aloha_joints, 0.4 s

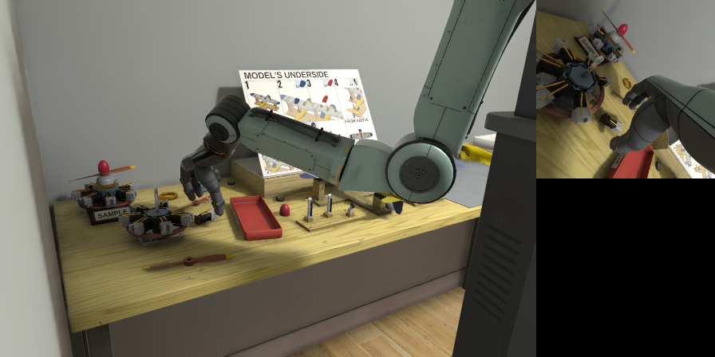R joints -54 5 99 -31 -71 24, 467 370 853, 20 -17 -96, 88 46 10, 78, tips 19 8 149, 30 105 150, 8 105 150, -14 48 79. Torso joints 706. Camera -414 446 1196, 92 -23 -31, -24 -97 2
[-0.949, 0.087, 1.735, -0.534, -1.241, 0.421, 0.68, 0.019, 0.008, 0.149, 0.030, 0.105, 0.150, 0.008, 0.105, 0.150, -0.014, 0.048, 0.079, 0.706]

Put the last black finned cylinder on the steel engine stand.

[-0.909, 0.069, 1.771, -0.447, -1.209, 0.370, 0.41, 0.019, 0.024, 0.149, 0.030, 0.087, 0.150, 0.008, 0.087, 0.150, -0.014, 0.048, 0.079, 0.706]
